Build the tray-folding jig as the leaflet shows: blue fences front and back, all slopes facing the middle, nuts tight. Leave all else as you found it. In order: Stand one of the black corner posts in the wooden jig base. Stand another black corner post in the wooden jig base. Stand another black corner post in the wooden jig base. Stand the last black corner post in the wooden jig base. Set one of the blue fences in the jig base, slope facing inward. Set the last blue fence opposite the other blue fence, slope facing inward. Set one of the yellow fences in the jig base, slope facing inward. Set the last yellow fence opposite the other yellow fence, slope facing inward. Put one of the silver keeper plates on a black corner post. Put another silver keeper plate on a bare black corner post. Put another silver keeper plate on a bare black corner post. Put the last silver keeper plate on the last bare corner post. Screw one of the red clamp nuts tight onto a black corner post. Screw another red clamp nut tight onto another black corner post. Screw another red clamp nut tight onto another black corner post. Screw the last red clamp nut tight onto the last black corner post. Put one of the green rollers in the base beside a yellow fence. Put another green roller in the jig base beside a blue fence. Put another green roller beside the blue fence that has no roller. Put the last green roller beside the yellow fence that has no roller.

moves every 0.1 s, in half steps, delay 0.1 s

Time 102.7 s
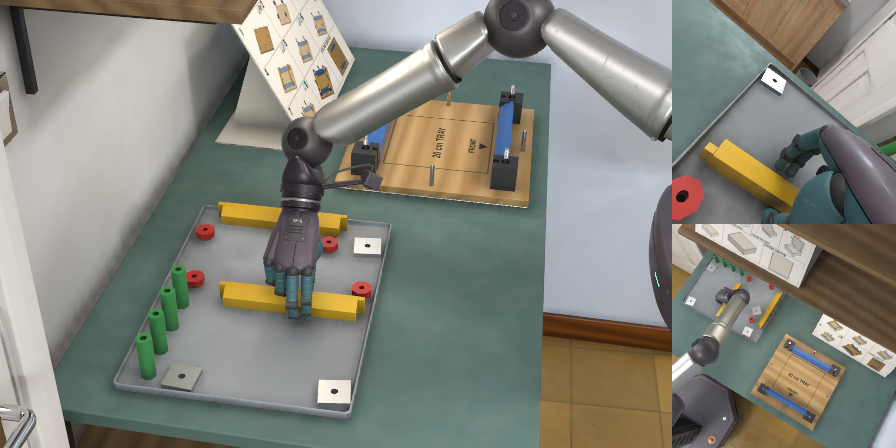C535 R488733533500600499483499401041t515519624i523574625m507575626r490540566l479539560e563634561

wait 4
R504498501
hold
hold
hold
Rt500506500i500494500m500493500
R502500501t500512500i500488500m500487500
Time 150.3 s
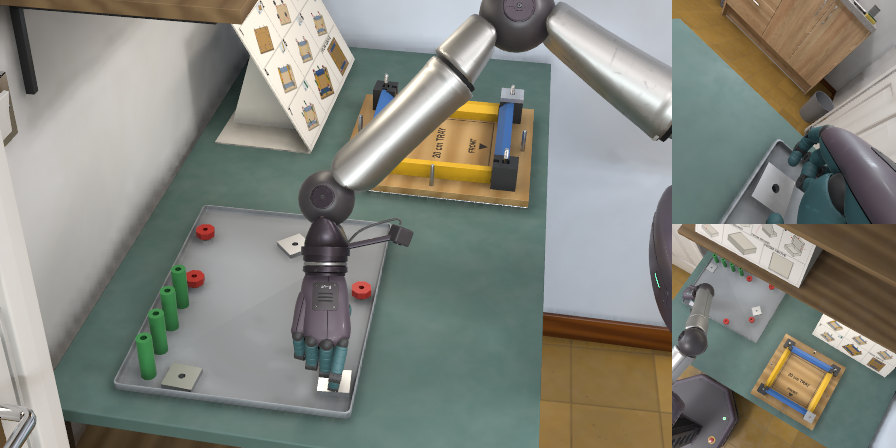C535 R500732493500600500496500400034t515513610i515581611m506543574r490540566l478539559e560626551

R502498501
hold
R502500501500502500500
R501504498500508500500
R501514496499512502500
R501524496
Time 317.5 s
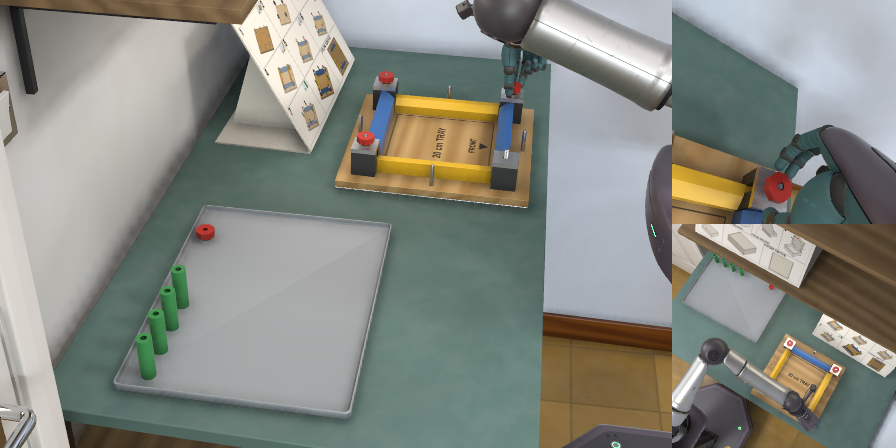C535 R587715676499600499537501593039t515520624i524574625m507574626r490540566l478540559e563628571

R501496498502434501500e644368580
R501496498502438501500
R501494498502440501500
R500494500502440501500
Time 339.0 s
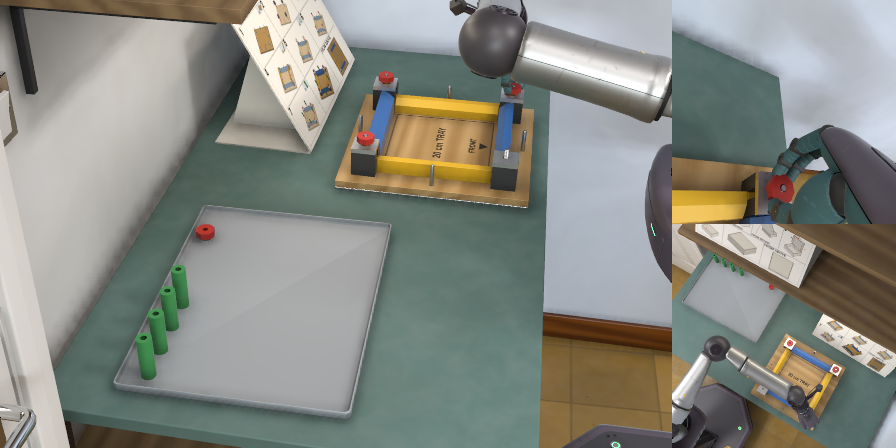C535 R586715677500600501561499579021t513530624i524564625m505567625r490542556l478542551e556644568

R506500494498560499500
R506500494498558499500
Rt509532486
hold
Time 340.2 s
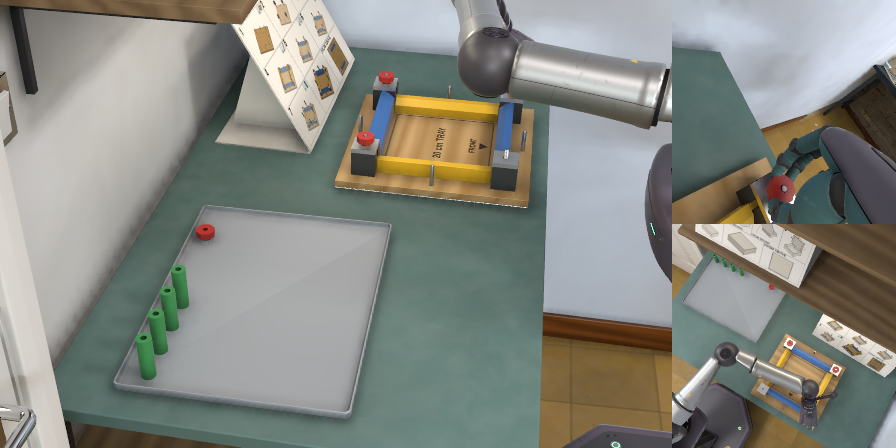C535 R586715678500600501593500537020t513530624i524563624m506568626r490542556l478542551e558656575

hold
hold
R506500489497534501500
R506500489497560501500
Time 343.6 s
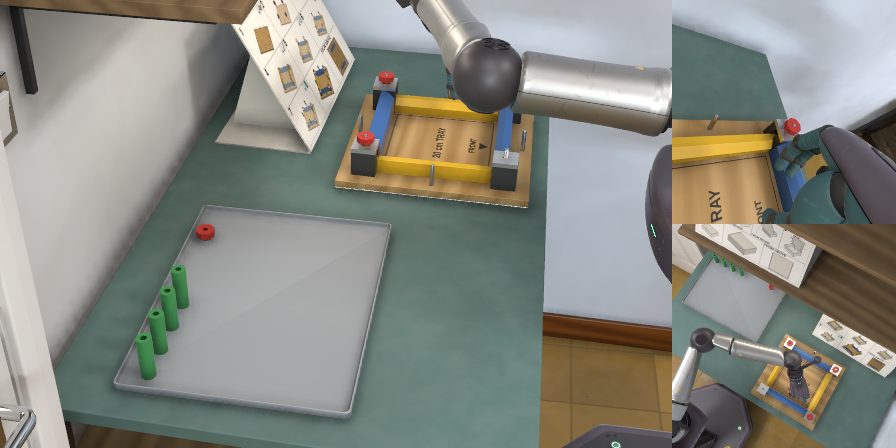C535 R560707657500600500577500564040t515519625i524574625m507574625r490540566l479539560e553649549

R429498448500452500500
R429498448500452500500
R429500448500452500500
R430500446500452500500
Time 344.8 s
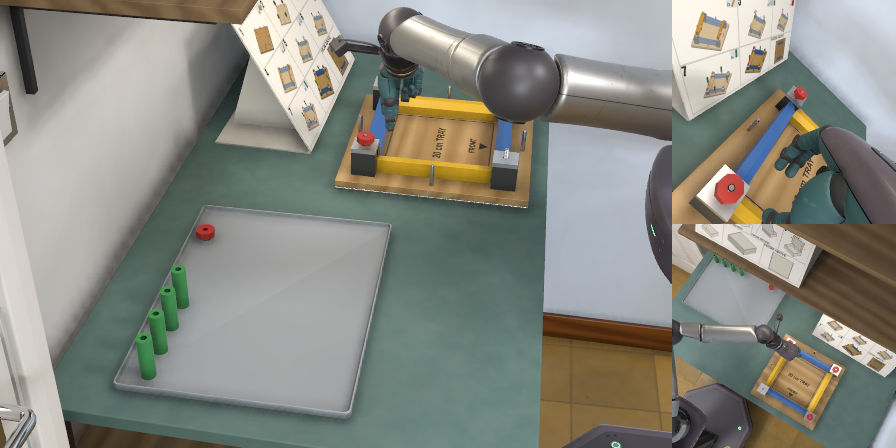C535 R523707630500600500503500600040t515519625i524574625m507574625r490540566l479539560e558637522

R429498448499452502500
R429498448499452502500
R429498448499452502500
R429498448500452500500
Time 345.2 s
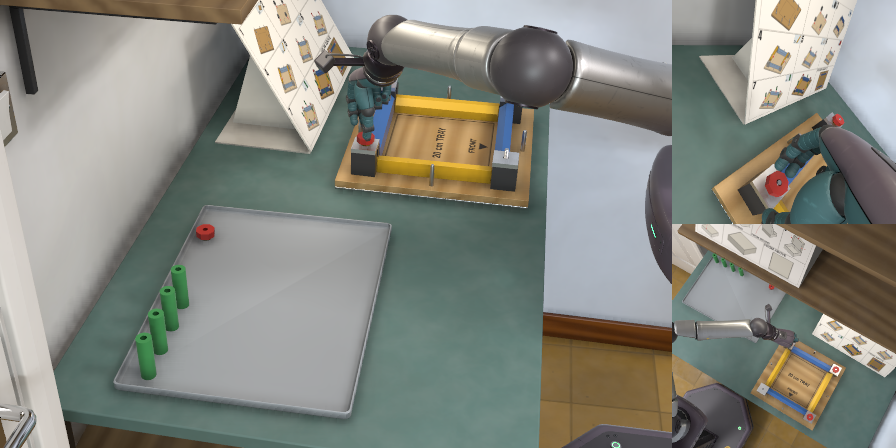C535 R512707622501600500478500598040t515519625i524574625m507574625r490540566l479539560e560630520

R429498450500452500500e509472511
R430498450499452502500e507474515
R431498449499452502500e507472522
R431498449499452502500
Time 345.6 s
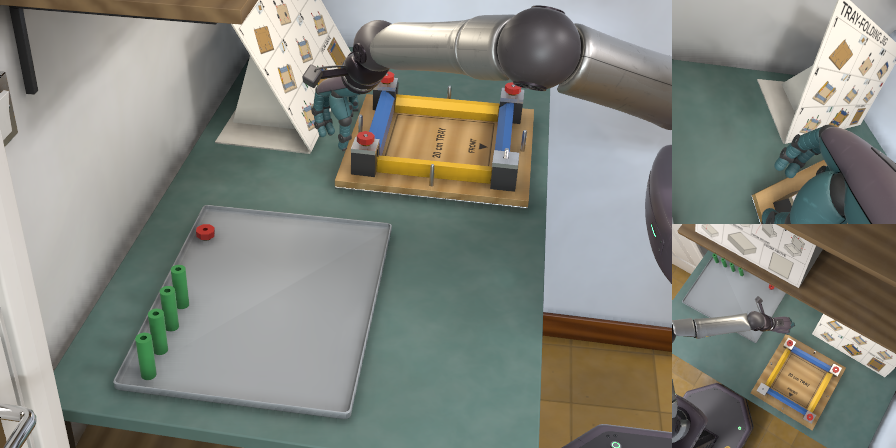C535 R498708612501600500448501586040t515519625i524574625m507574625r490540566l479539560e562625522

R429498448499452502500
R429498450499452502500
R430498450500452500500
R431498449500452500500
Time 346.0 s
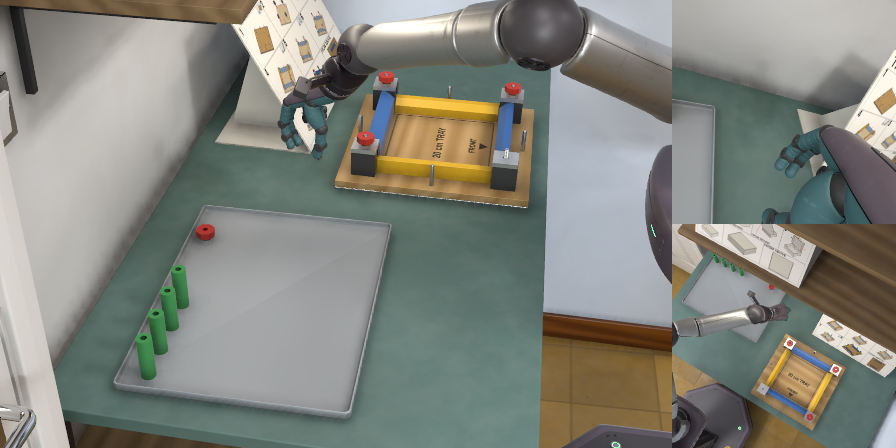C535 R486708603501600500426500568040t515519625i524574625m507574625r490540566l479539560e563620527

R431498449499452502500
R431498449499452502500
R430498450499452502500e486516540
R429498448499452502500
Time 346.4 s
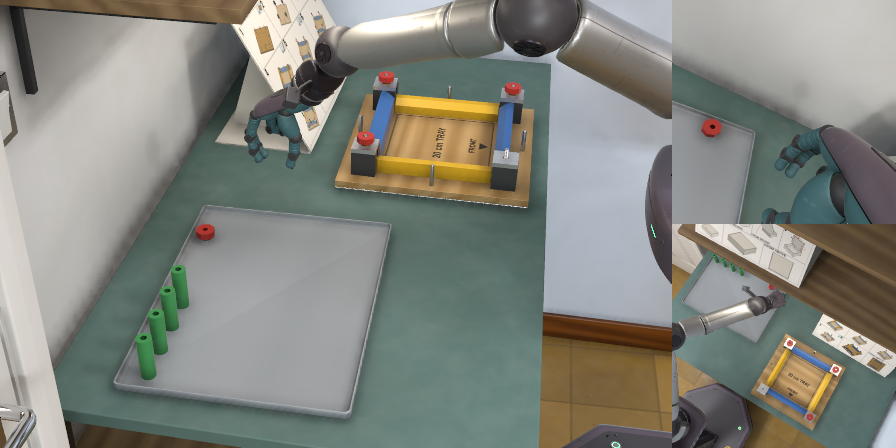C535 R474708594501600500410500544040t515519625i524574625m507574625r490540566l479539560e562619534

R429502448499452502500
R429508448499452502500
R437536455500456500500
R451572464500464500500
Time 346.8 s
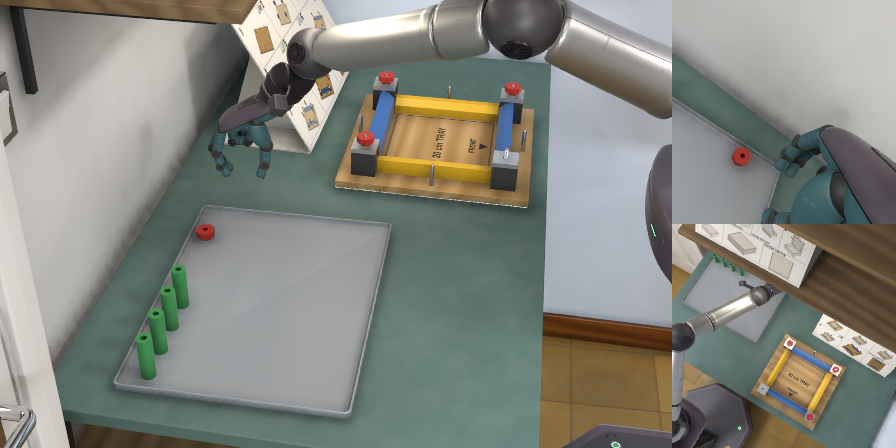C535 R461708585500600500402500517040t515519625i524574625m507574625r490540566l479539560e559624541

R468598476499476502500
R484598486497486501500
R494574494
R500542500
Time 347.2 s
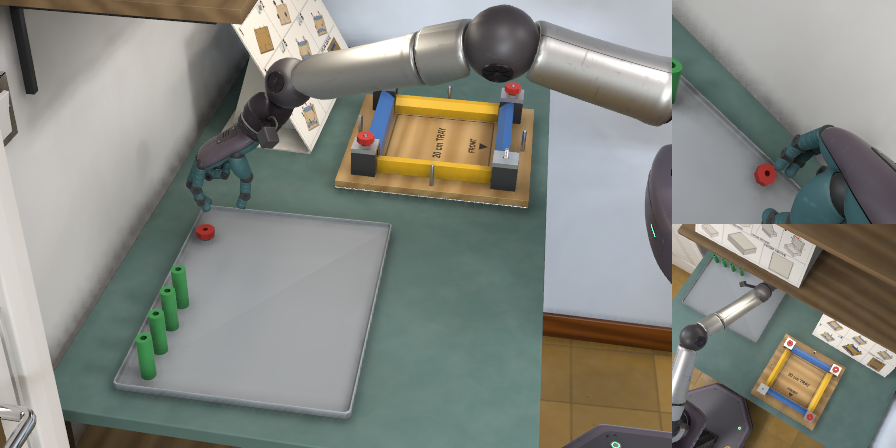C535 R454722580501600500400501500040t515519625i524574625m507574625r490540566l479539560e555636547

hold
hold
hold
hold
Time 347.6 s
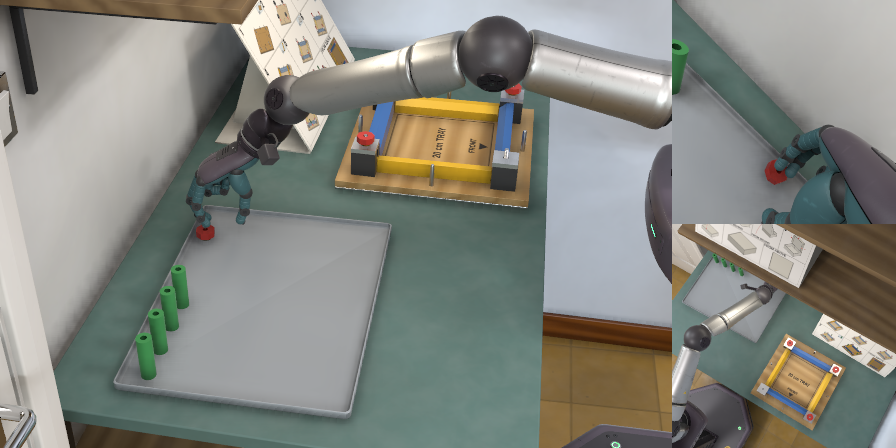C535 R454727580500600500400500499040t515519625i524574625m507574625r490540566l479539560e554639549

hold
hold
R503498503
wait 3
Rt500495500i500506500m500506500
Rt500483500i500517500m500518500
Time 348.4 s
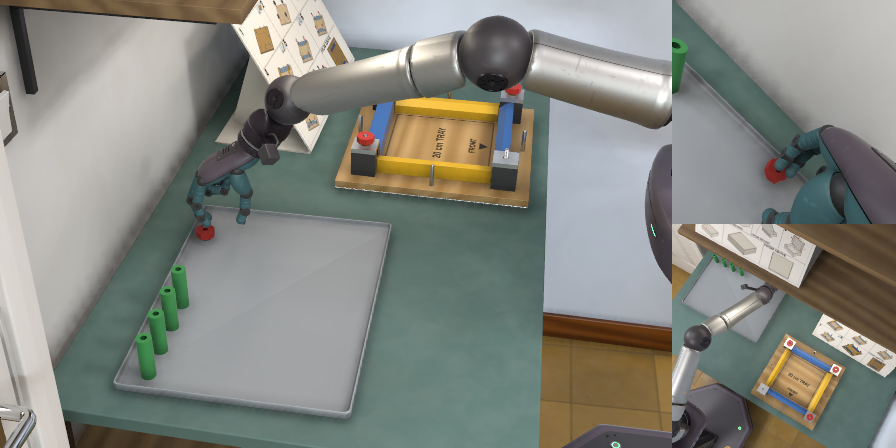C535 R454727580500600500400500499040t515519625i524574625m507574625r490540566l479539560e554639549

Rt500479500i500521500m500521500
hold
hold
hold
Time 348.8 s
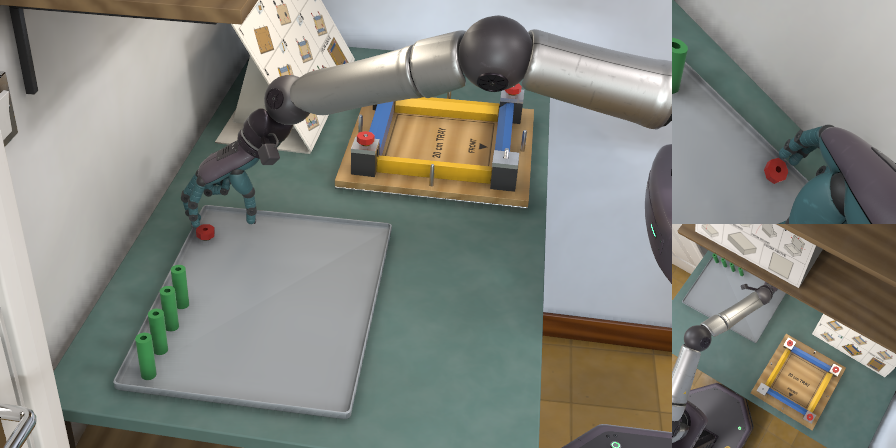C535 R454727580500600500400500499079t515500625i524594626m507594626r490540566l479539560e554639549

hold
R497500501
R494502500502496501500
R491504501
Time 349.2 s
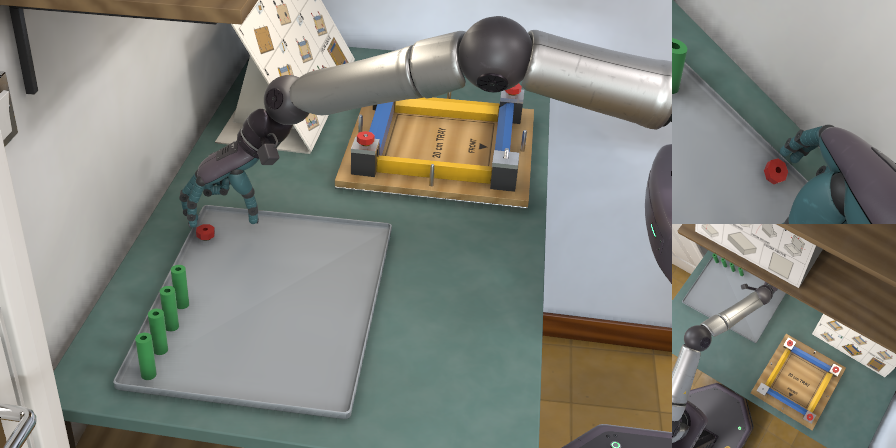C535 R453727580500600500400500499084t515497625i524596626m507596625r490540566l479539560e554640549

R491504501499494502500
R493510502499496502500
R497516503e494528504
R499514502
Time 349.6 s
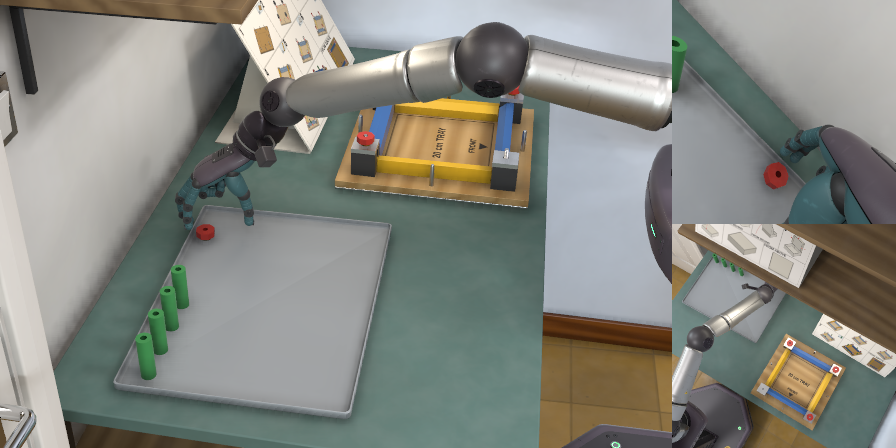C535 R452729580500600500400500496084t515497625i524596626m507596625r490540566l479539560e554643550

R502508501
hold
hold
hold
Rt500505500i500495500m500494500
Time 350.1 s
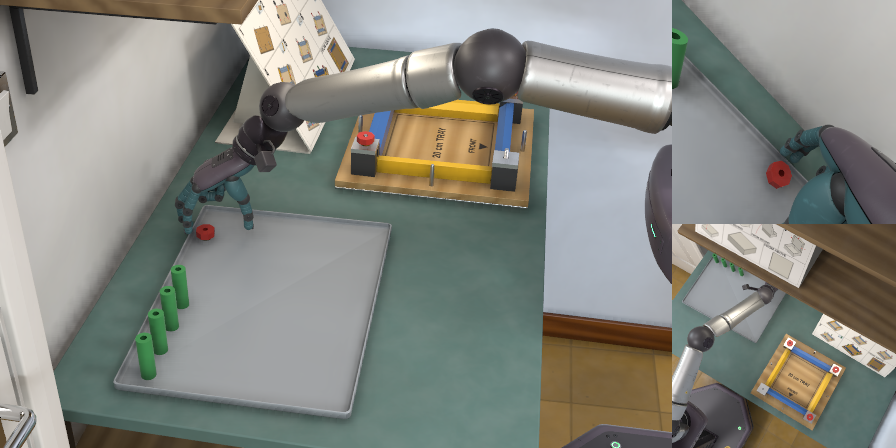C535 R451731580500600500400500496084t515497625i524596626m507596625r490540566l479539560e553645550

Rt500511500i500489500m500488500
Rt500511500i500489500m500488500
Rt500510500i500489500m500488500
Rt500510500i500489500m500488500
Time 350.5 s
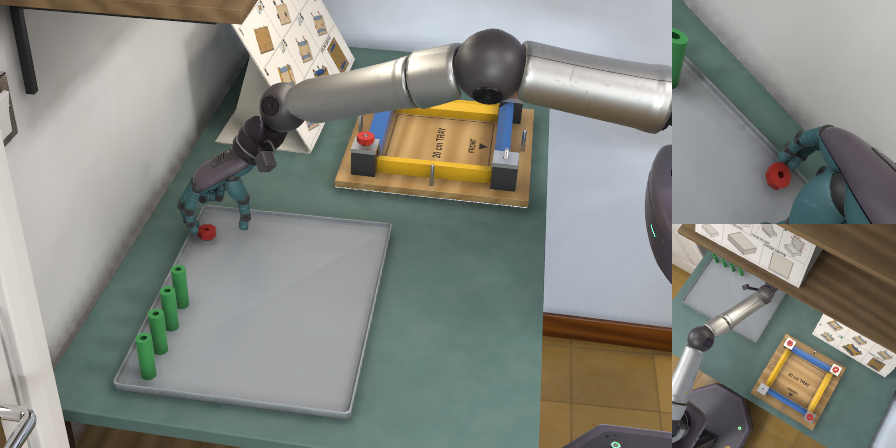C535 R451731580500600500400500496063t515507625i524585626m507585625r490540566l479539560e553645550

Rt500510500i500490500m500495500
Rt500508500i500495500m500495500
Rt500502500i500497500
Rm500498500
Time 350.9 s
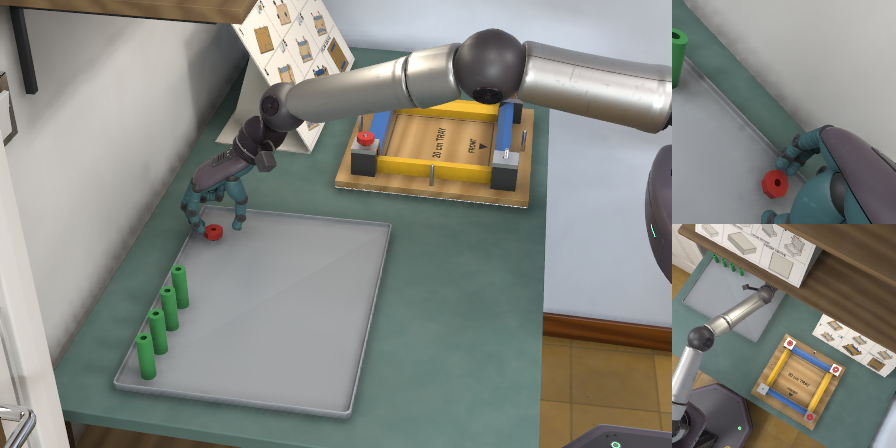C535 R451731580500600500400500496043t515518625i524576626m507576626r490540566l479539560e553645550

Rt500504499i500496499m500496499r500500499l500500499
Rt500502500i500499500m500499500r500500501l500500499
Rl499500500
Rr500500501l500500501
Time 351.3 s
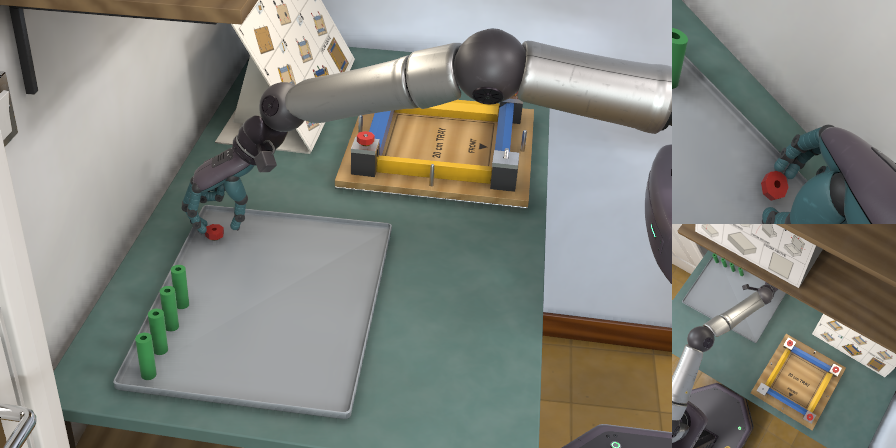C535 R451731580500600500400500496038t515520624i524573625m507573625r490540565l479539559e553645550

Rm500501500
hold
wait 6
R502502501
R502508501
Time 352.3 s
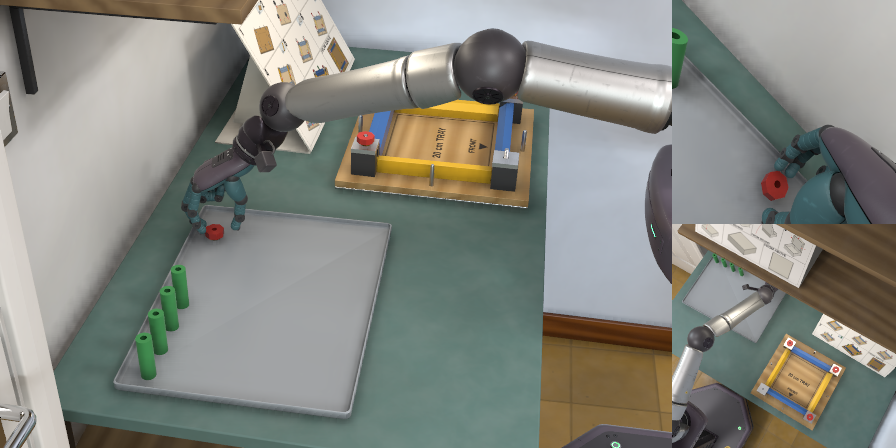C535 R451731580500600500400500496040t515519625i524574626m507574625r490540566l479539560e553645550

R502514501
R502514501
R502510501
hold
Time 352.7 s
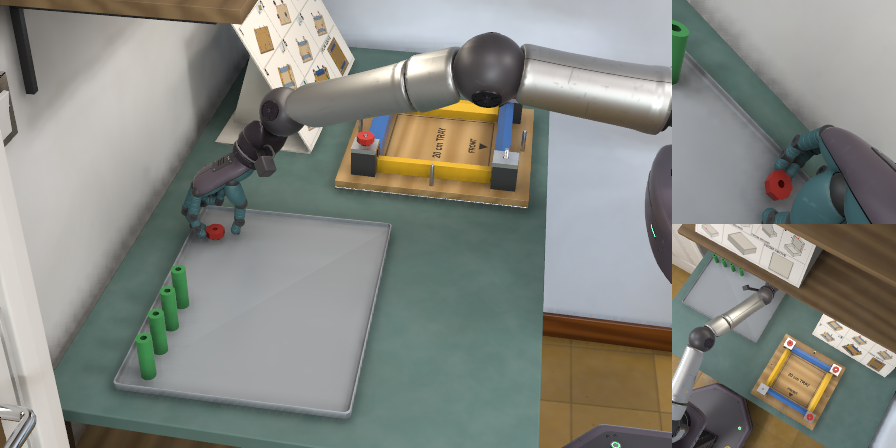C535 R451733580500600500400500496040t515519625i524574626m507574625r490540566l479539560e553646550

hold
hold
R504498499t500506500i500494500m500494500
Rm500490500
Rt500506500i500494500m500495500
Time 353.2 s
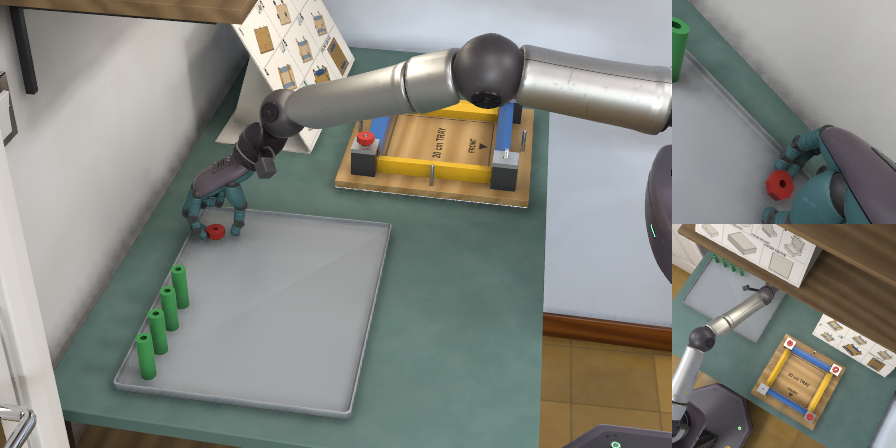C535 R451734580500600500400500496034t515522625i524571626m507571625r490540566l479539560e553647551

Rt500505500i500494500m500494500
Rt500501500i500499500m500499500
R502498501t501513496i499494498m499493497r500500498l500500498
R502494501t502524492i498489496m499489495r500500497
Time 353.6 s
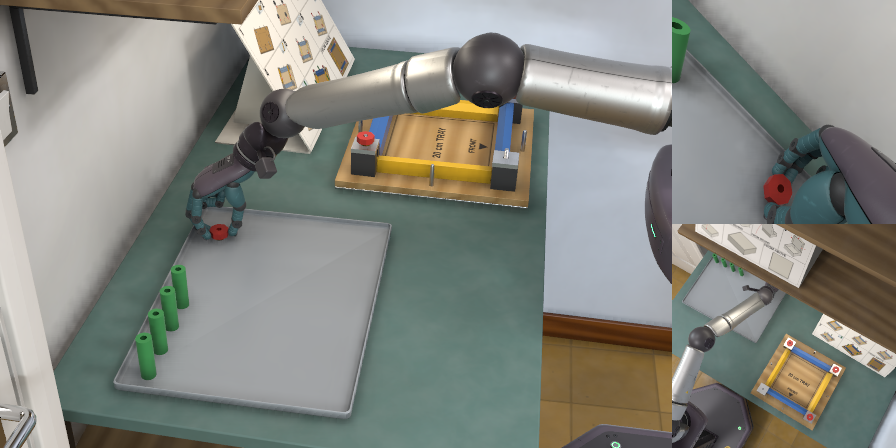C535 R452733580500600500400500496027t515525625i524567626m507566626r490540566l479539560e553646550

R502472501t502525491i499488496m499488495l501500497
R504440501t502524492m500487495r500500497l501501497
R507406505t502524492i499488496r500500497
R512382508500498500500r500500497l500500498
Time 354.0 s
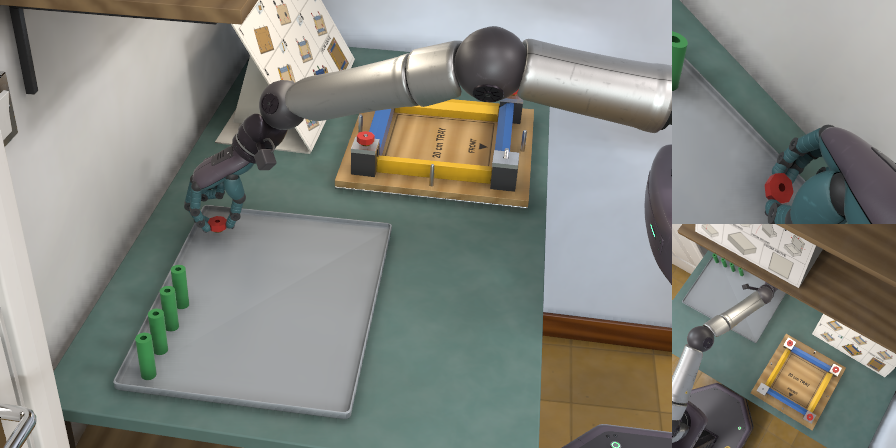C535 R451730580500600500400500496023t515528624i524565625m506566625r490540563l479539557e553644550

R524372517500494500500i498489497m499487495r500500497l500500498
R541376527500490500500t502523492m499488495r500500497l500500498
R566404546500484500500t502522493i498490497m499488496l500501498e535414516
R589436561500480500500t501520494i498490497m499489496r500501498l500501498
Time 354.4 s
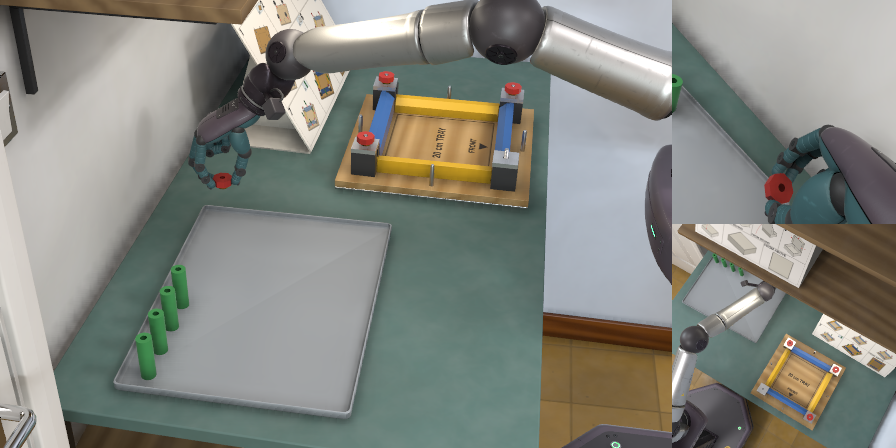C535 R456708583499600500400499492023t515528624i524565625m507566625r491540559l479540554e557630550

R604468572498476499500t501519494i498491497r499501498l500501498
R611486577498474499500
R615496578499472497500t501518495i499491498m500490496r499501499l500501499
R617498579501472498500l500501499
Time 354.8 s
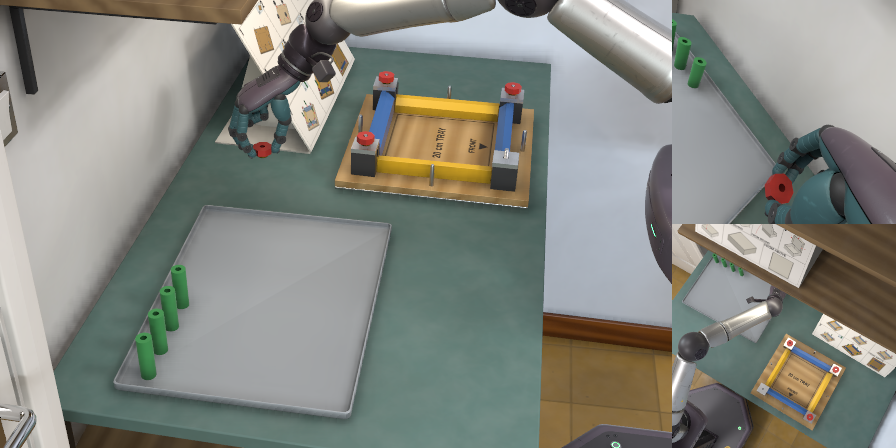C535 R473702595499600500402499479023t515527624i524565625m506566625r490541557l478541552e564616556

R617498579500472500500r500502499
R617498579500472500500e537474559
R617498579500472500500t501518495i498492498e535482557
R614498580500472500500t501517495i498493498m499491497e532490555
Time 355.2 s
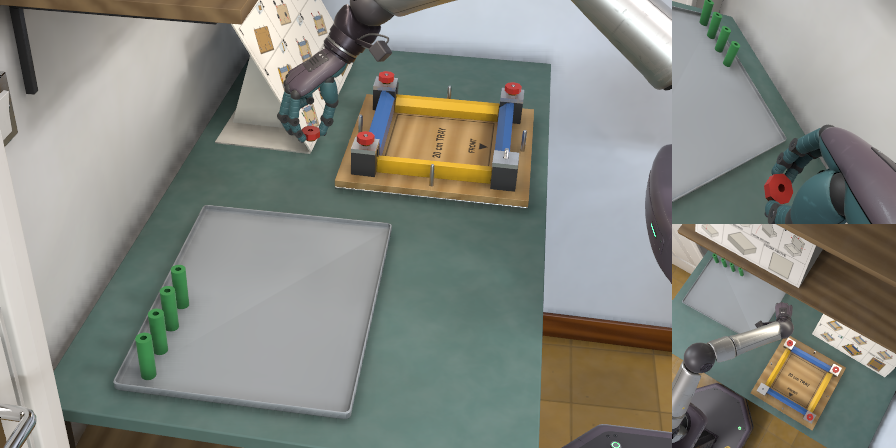C535 R490702607499600500406500465023t515527624i524565625m507566625r490542556l478542551e572609567

R614498580500472500500t501516496
R614498580498472499500
R617500579499472497500
R617498579501472498500m500492497
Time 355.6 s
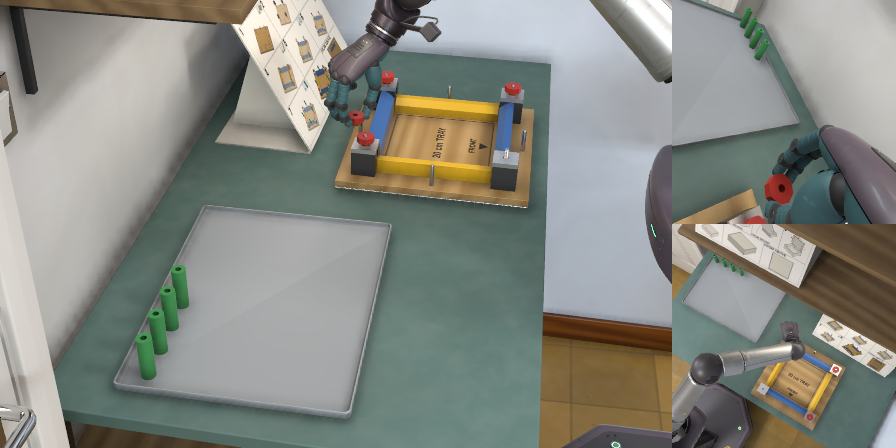C535 R511702622499600500414499448023t515527624i523565625m506565625r490543556l478542551e578607576

R617498579500472500500
R615498578500472500500
R615500578500472500500e528520559
R615500578500472500500e526524558
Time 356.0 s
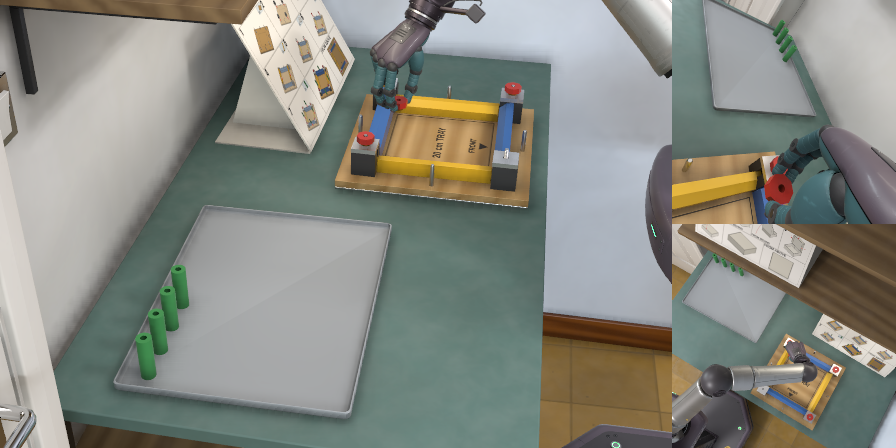C535 R530702636499600500424499435023t515527624i523565625m506565625r490543556l478542551e584608587

R615500578501472498500
R617498579501474498500
R615500578499474497500
R615498578498472499500
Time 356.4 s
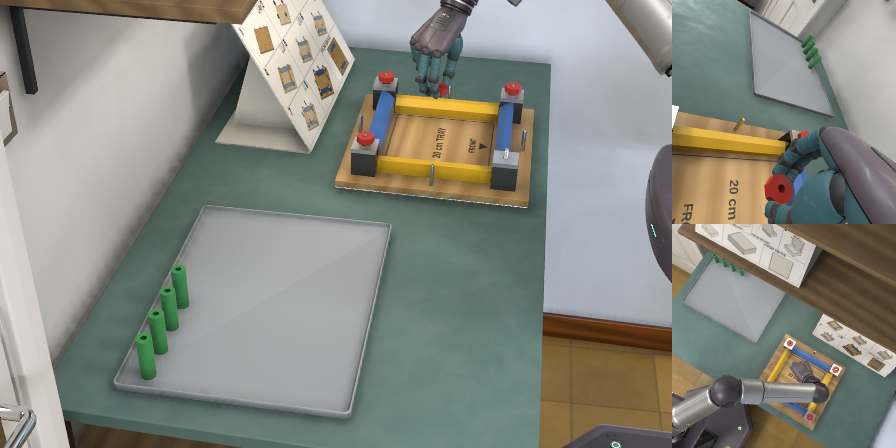C535 R550702650500600500435500424023t515527624i523565625m506565625r490543556l478542551e589612597

R615498578500472500500
R615498576500472500500
R615498576500472500500
R614504575500474500500e545562560
